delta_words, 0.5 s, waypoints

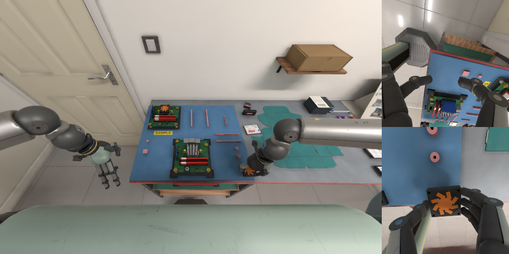R 286 625 195, 1 100 1, 100 -1 4, 59, tips 0 -40 145, 23 37 147, 0 37 147, -23 37 147. L -328 558 209, 17 98 4, -17 -1 99, 46, tips 0 33 129, 23 -103 129, 0 -31 131, -23 -102 129. Base. Head 0 54. Camera 692, 0 81 58, 100 0 0

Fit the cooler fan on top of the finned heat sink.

R left 17 up 46 away 7 tipaway 0 close 15t500514498i500492499m500493499r500492499 L right 0 tipaway 0 open 1t500500500i500500500m500500500r500500500 B500500500 E497500
